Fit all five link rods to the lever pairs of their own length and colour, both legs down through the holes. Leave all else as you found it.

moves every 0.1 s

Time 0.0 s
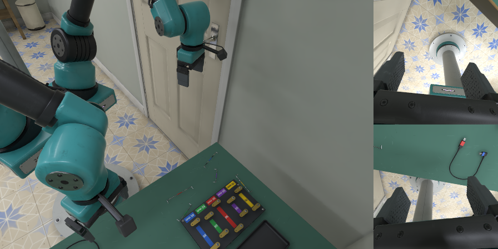C546 R464626304500600500452500412094 L511615420500600499452500413094

R500500500500500500460 L500500500500500500460
R502502502500498500460 L501501497499500500460
R504504505501496501460 L502503493498501501460
R510509510501491503460 L505507484496502503460
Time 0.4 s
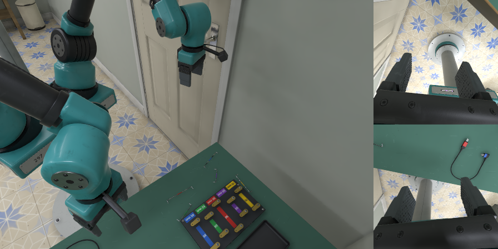C546 R465627305498600501456500410071 L511616418499600497451497413068

R516513516501486504460 L508512474494502504460
R522519522502480506465 L511517464491503506460
R526523526502476508500 L512519457489504507464
R530527529501474508500 L514520453488504508500
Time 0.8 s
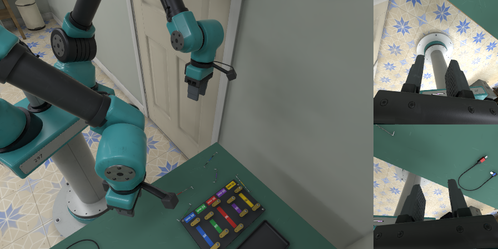C546 R474634314489599501482500402040 L516622403491599486448483416037

R530527530501472508500 L515520452487504508500
R530526530500472509500 L515521451487504509500
R530526530498473509500 L514521452488504509500
R528527527498475507500 L514521452488504509500
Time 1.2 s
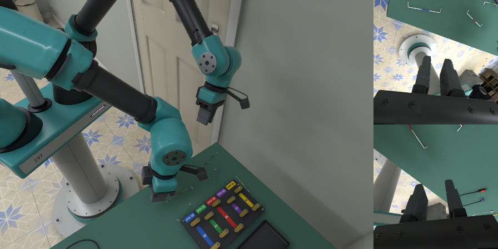C546 R487646327477597494525500403032 L522631382477592469446462425019

R525527523498478506500 L515520452488504509500
R520525517498483505500 L515520451488504509500
R513523512498488503500 L514520452488504510500
R507518506499493501500 L512519456489504509500
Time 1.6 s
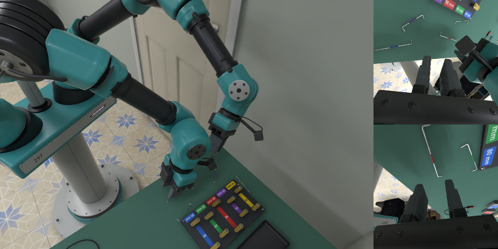C546 R496658335472595483551500414032 L529641358460580455450440438019

R503511502 L511516463491503507500
R500505500 L508510473493502506500
L506507483496502504500
R500500500 L503504492498501502500
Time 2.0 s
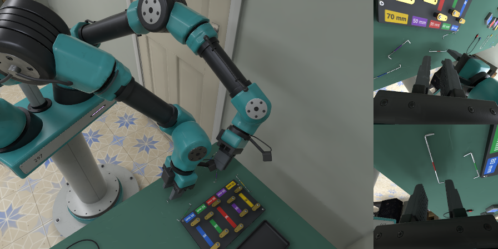C546 R497660335472595483552500415032 L532646347452573451452431445019

hold
hold
hold
R500500500500500500479
R498501499
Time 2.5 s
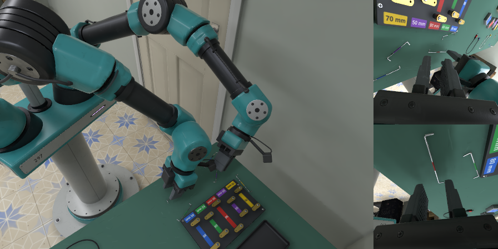C546 R497660335472595483552500414027 L532646347452572450453431445019

R496503497
R493506494500499500500 L500500499
R491508492500498500500
R491508491500498500500 L500500500
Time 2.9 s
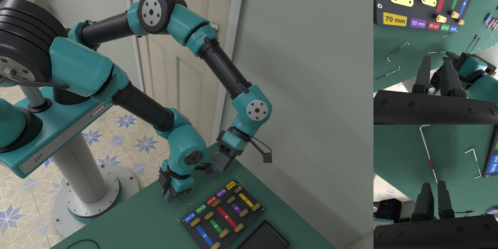C546 R494663333473595483553500415011 L532646347452572450453431445019

R491508493
R495506495500499500500
R498505498
R499505500
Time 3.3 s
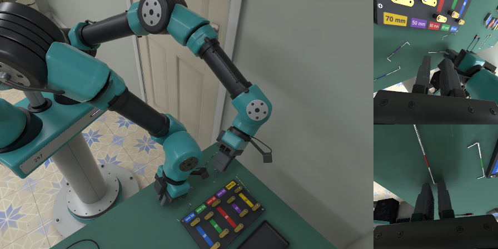C546 R491666331473595483554500416011 L532646347452572450453431445019

R500504500
R500503500
hold
hold
R500502500500500500490
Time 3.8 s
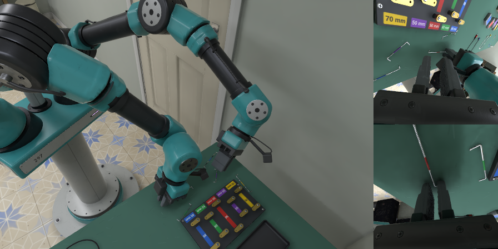C546 R491666331473595483554500416011 L532646347452572450453431445019

hold
hold
hold
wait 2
R500499500
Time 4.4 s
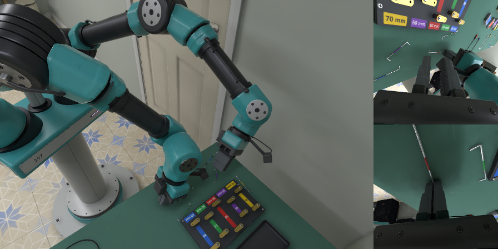C546 R491666331473595483554500416001 L532646347452572450453431445019

R500495500
R500487500
R500481500499501500500
R501481501500505500500
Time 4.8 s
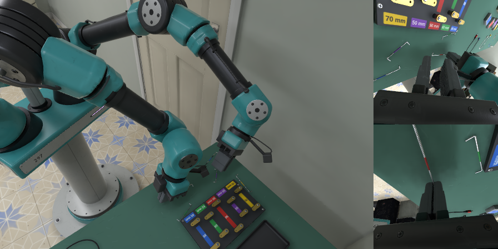C546 R491662331473595482554500416001 L532646347452572450453431445019

R502484502500509500500
R504489504500515500500
R506494506500521500500
R507496507500527501500
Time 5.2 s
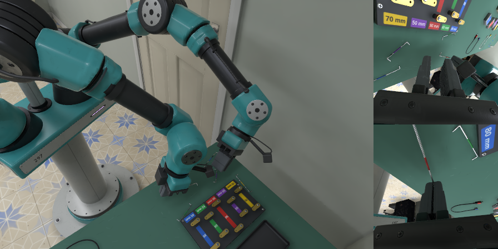C546 R493656332470595487538500408001 L532646347452572450453431445019

R507496508501530500500
R508496509502531500500 L497501498
R509496509504532501500 L494501495
R509497510510533500500 L488503490
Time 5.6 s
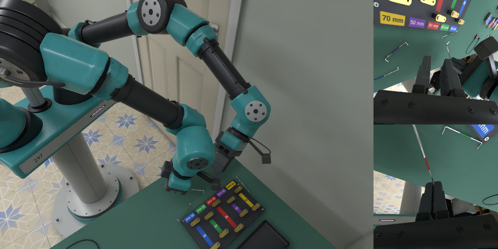C546 R497655337468594507487502401001 L531646346452572450453431445019

R510496511516533499500 L482504486
R511495512522534496500 L480505484
R512495512526534492500 L482505485
R513494511527531489500 L485503489
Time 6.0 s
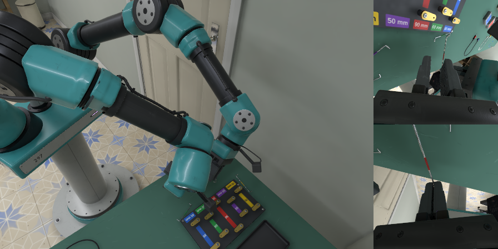C546 R501653342487587547441532426001 L522648340452572450453431445019

R514492510527527487500 L491502494
R512493507523519487500 L497501497
R509495505518513488500
R506496504512507490500
